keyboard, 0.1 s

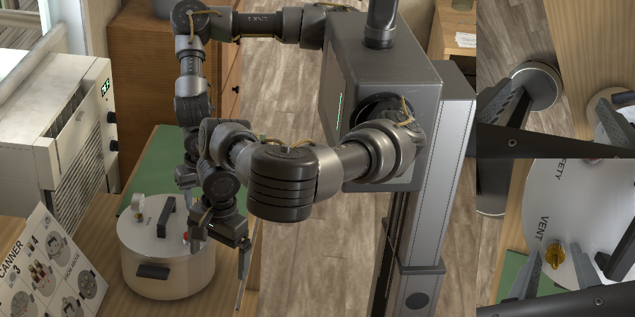R -82 1149 1468, 0 100 0, -92 0 -38, 38. L -20 965 1052, 0 100 0, -80 0 59, 110. Base. Camera 1334, 1 56 83, 100 -2 0

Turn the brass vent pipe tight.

R> d1 x38
